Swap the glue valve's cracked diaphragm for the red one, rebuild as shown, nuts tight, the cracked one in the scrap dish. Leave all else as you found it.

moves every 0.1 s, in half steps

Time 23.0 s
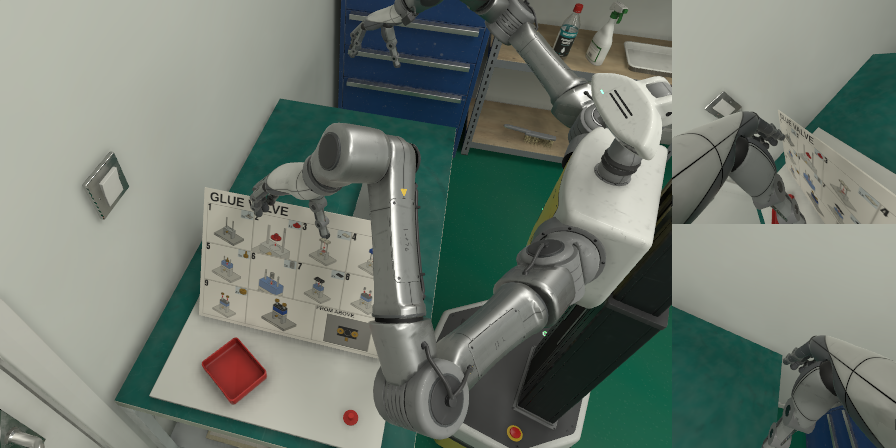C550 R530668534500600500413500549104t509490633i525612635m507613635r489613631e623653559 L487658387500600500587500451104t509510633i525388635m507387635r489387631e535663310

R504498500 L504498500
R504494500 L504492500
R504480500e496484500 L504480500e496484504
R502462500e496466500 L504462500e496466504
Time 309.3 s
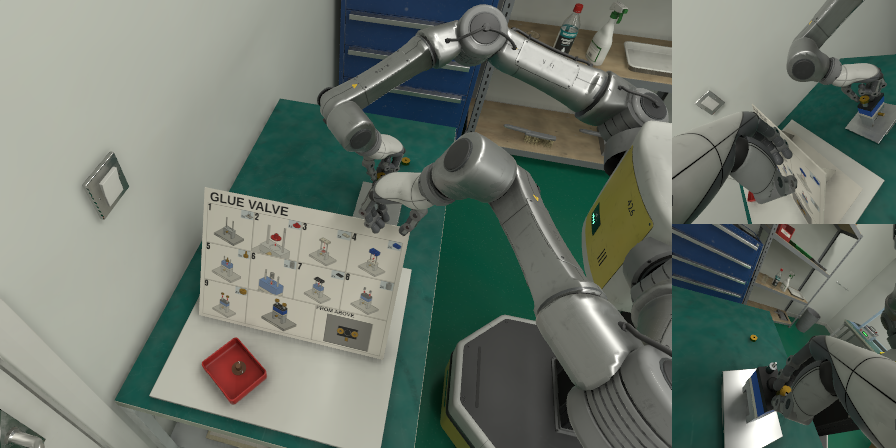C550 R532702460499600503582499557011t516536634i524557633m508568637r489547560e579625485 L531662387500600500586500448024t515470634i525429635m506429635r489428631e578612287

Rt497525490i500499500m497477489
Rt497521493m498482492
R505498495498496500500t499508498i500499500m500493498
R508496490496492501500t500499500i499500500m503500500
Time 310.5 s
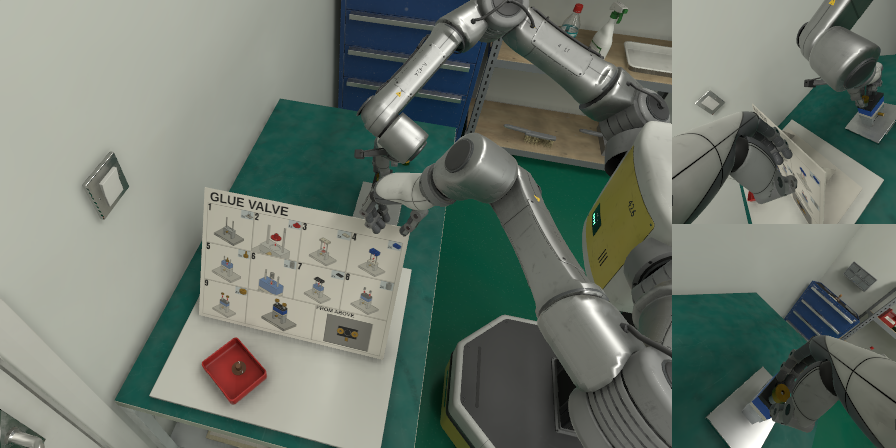C550 R533702459499600501488499599035t514524634i525576634m507576636r489544567e586613489 L531662386500600500586500448024t515470634i525429635m506429635r489428631e578612287

R503498504502392498500t500501500i500502501r500499505
R502498502502392498500i500498501e545478561
R502498502500390500500
R505496503500392500500r500500501
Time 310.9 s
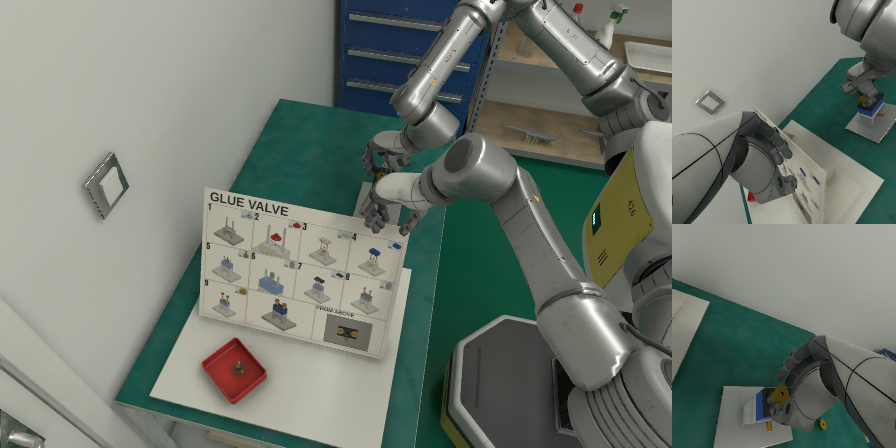C550 R533702459499600502422499563033t515526634i525575635m506575635r489543571e596608501 L531662386500600500586500448024t515470634i525429635m506429635r489428631e578612287

R505498503500392500500e560512591
R505498503500396500500
R503498504498430500500
R502496502498470500500
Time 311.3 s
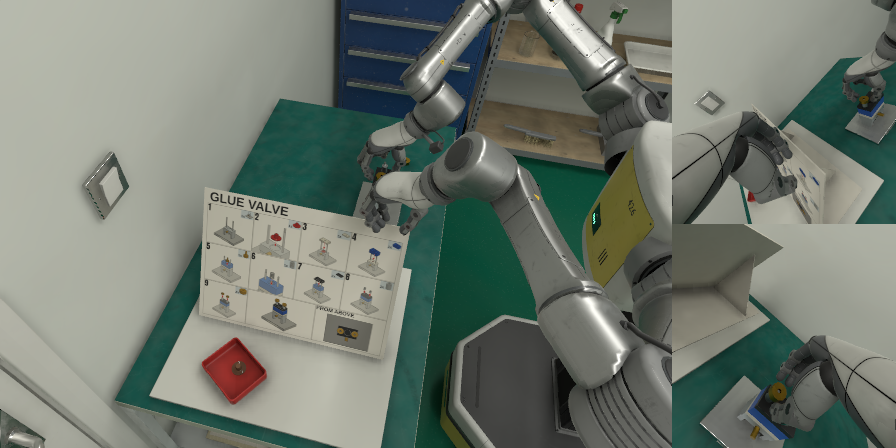C550 R533702460499600502400499509033t515526634i525575635m506575635r489543571e606611517 L531662387500600500586500448024t515470634i525429635m506429635r489428631e578612287

hold
R502498498
hold
hold
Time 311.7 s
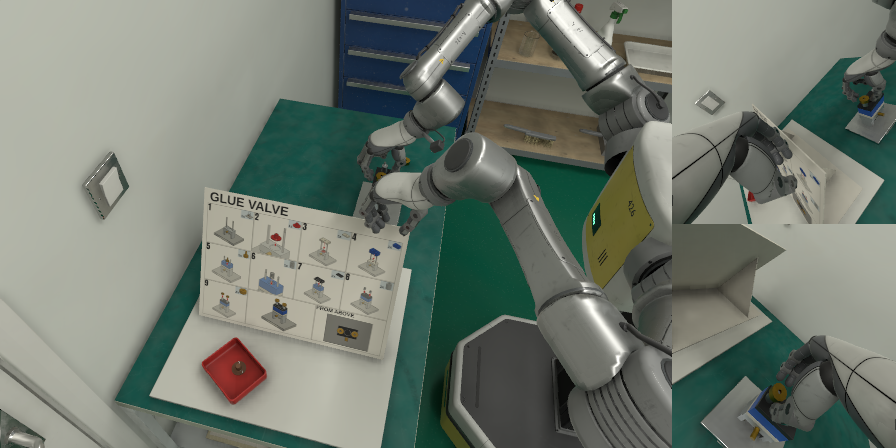C550 R533702459499600502400499508033t515526634i525575635m506575635r489543571e607611518 L531662386500600500586500448024t515470634i525429635m506429635r489428631e578612287

R504500501
R504500501
R504500501
hold
hold
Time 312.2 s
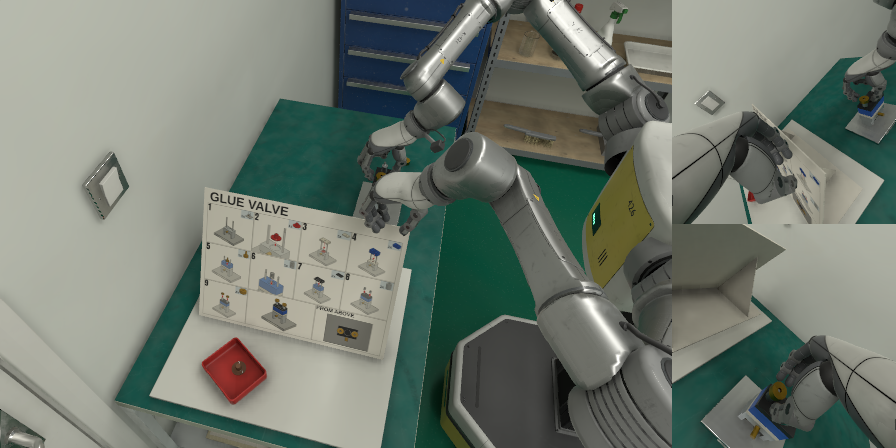C550 R533702460499600501400499508033t515526634i525575635m506575635r489543571e607611518 L531662387500600500586500448024t515470634i525429635m506429635r489428631e578612287

R502488500t500499500i500501500m500501500
R502474502
R505456507
R513446518
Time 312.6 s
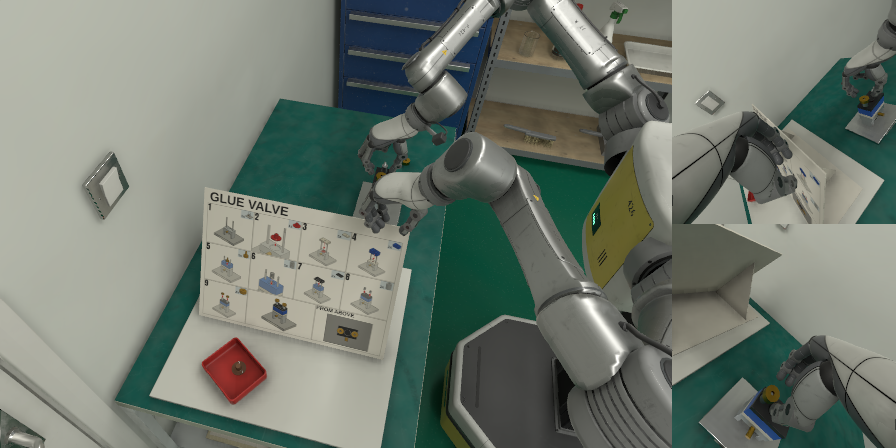C550 R533696460499600502400499508034t514525634i525576635m506576635r489543571e609610519 L531662387500600500586500448024t515470634i525429635m506429635r489428631e578612287

R524454543e548486530
R534472565e561496546
R541488586e573510558
R545496596e582520561
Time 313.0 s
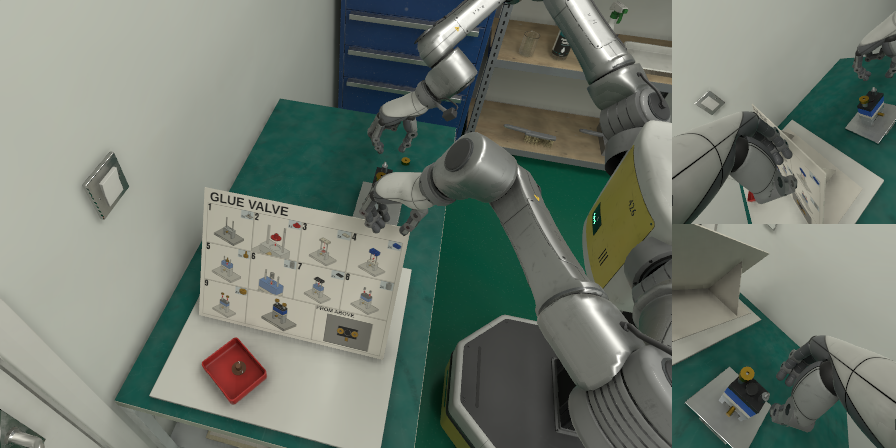C550 R540691475499600501400498508034t514525634i525576635m506576635r489543571e622608528 L531662387500600500586500448024t515470634i525429635m506429635r489428631e577612287

R548500599e587524560
R549500597498502498500e588528554
R549504597e587530548
R547514595
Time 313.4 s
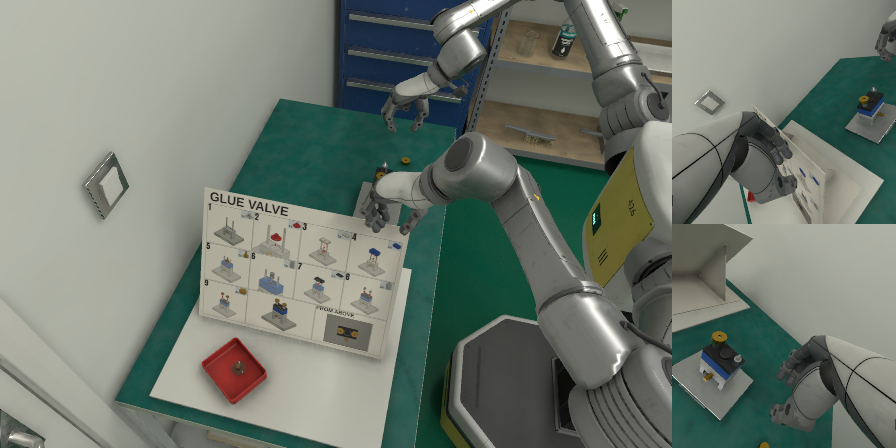C550 R550692495499600500400499509034t514525634i525576635m506576635r489543571e641614540 L531662387500600500586500448024t515470634i525429635m506429635r489428631e578612287

R544530588
R538550581
R531574564
R522590545
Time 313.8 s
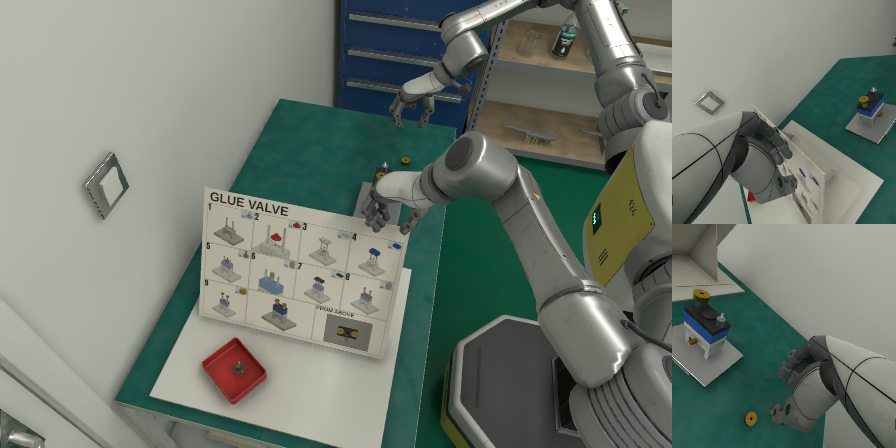C550 R557704510499600500400499509034t514525634i525576635m506576635r489543571e654622546 L531662387500600500586500448024t515470634i525429635m506429635r489428631e577612287

R512600524e477522506
R506602511e460518501
R502594502
R502582498
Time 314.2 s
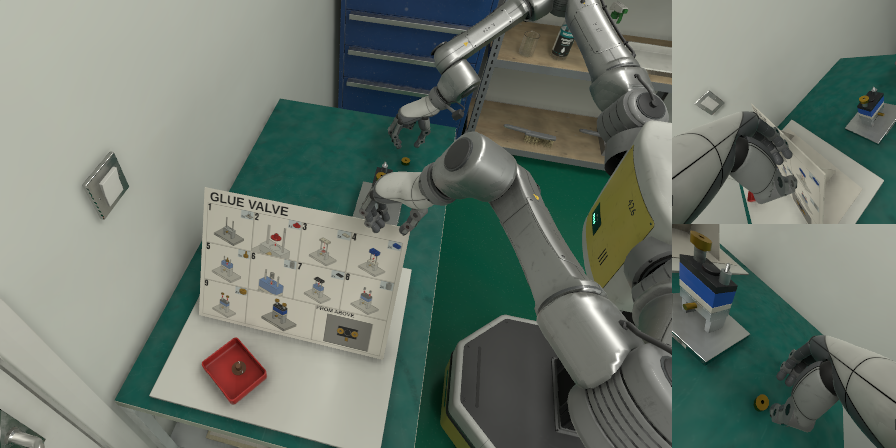C550 R557724513500600500400500509034t514525634i525576635m506576635r489543571e648627547 L531662387500600500586500448024t515470634i525429635m506429635r489428631e577612287

R502558498
R502534500
R502514498
hold
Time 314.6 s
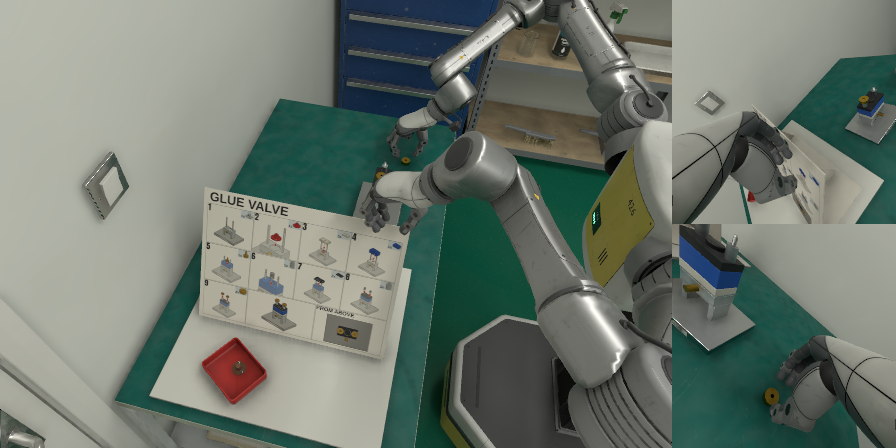C550 R558731513499600500400499509034t514525634i525576635m506576635r489543571e644630547 L531662387500600499586500448024t515470634i525429635m506429635r489428631e577612287

hold
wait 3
R500496498
hold
hold
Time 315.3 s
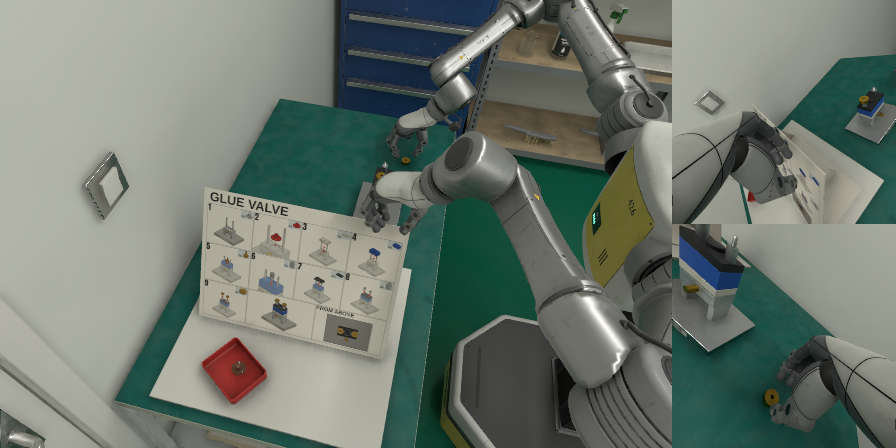C550 R557731513499600500400499509034t514525634i525576635m506576635r489543571e643630547 L531662387500600500586500448024t515470634i525429635m506429635r489428631e577612287

R502498498
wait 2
R504504497
R505512495
R505520495
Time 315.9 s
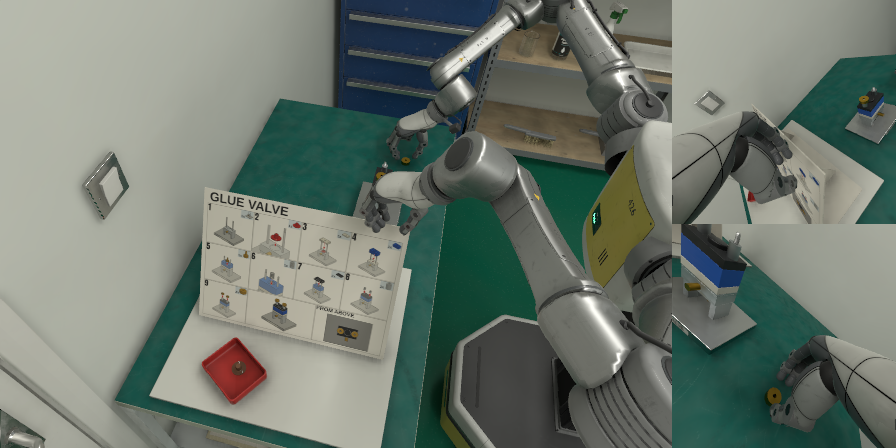C550 R558733512499600500400499509034t514525634i525576635m506576635r489543571e643631547 L531662387500600500586500448024t515470634i525429635m506429635r489428631e577612287

R504526497
R502522498
R502514498
R502506498
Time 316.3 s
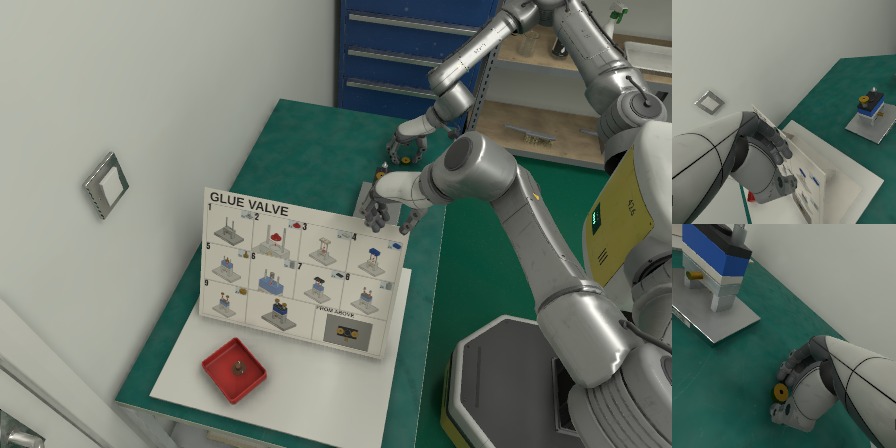C550 R558737512499600500400499509034t514525634i525576635m506576635r489543571e641633547 L531662387500600500586500448024t515470634i525429635m506429635r489428631e577612287

hold
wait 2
Rt500502500i500497500m500497500
Rt501504500i500496500m500495500
Ri500496500
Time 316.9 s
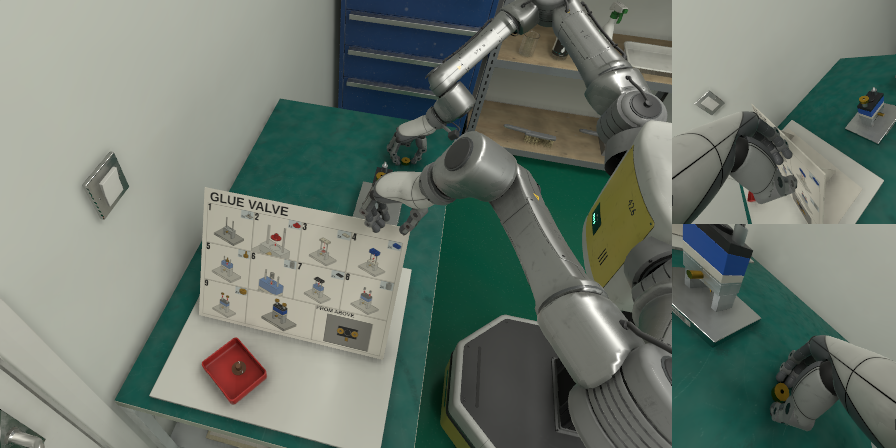C550 R558737512499600500400499509029t515528634i525573635m506572635r489543571e641633547 L531662387500600500586500448024t515470634i525429635m506429635r489428631e577612287

Rt500503501i500495500m500495500
Rt500502501i500495500m500495500
Rt500503500i500495500m500495500
R502498500t501505500i500495500m500495500
